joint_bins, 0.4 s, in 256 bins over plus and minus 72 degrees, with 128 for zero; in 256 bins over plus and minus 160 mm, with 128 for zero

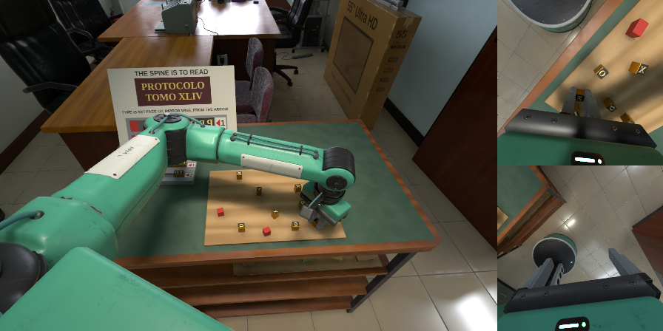R joints 154 79 -131 123 -69 103 -138, 404 -414 324, 0 0 -100, 0 -100 0, 110. L joints 74 21 -89 101 74 -88 51, 524 18 31, 0 1 -100, 47 88 1, 17. Torso joints 558. Base. Head 25 45. Camera 128 33 601, 64 30 -71, 42 -91 0

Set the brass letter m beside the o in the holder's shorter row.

128 128 128 128 128 128 128 255 132 133 132 134 133 124 126 26 128 128 128 128 128 128
